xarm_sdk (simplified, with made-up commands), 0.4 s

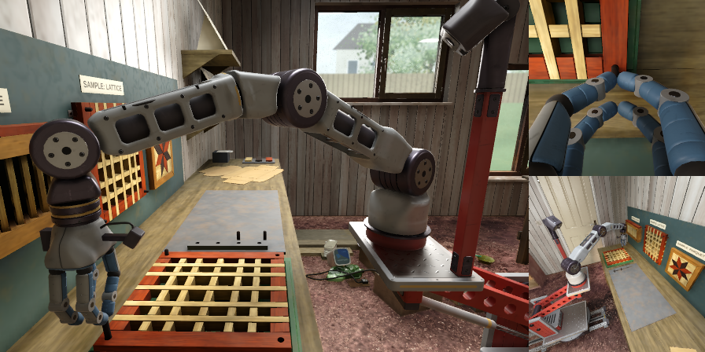R 923 411 941, 0 0 -100, 0 100 0, 0, tips 19 -7 147, 18 8 147, -18 8 147, -18 -7 147. Camera 657 808 1245, 1 -97 -23, -100 -1 0
arm.set_servo_cartesian([922.9, 410.9, 941.3, -179.9, -0.1, -179.9])
arm.set_gripper_position(0)
arm.move_thumb(18.8, -7.0, 146.8)
arm.move_index(18.4, 8.3, 146.6)
arm.move_middle(-18.4, 7.8, 147.0)
arm.move_ring(-18.4, -6.9, 147.1)

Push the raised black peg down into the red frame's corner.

arm.set_servo_cartesian([923.0, 408.7, 931.6, -180.0, -0.1, -179.9])
arm.move_thumb(18.8, 10.9, 138.1)
arm.move_index(18.4, -16.8, 134.0)
arm.move_middle(-18.4, -18.0, 133.4)
arm.move_ring(-18.4, 18.8, 133.5)
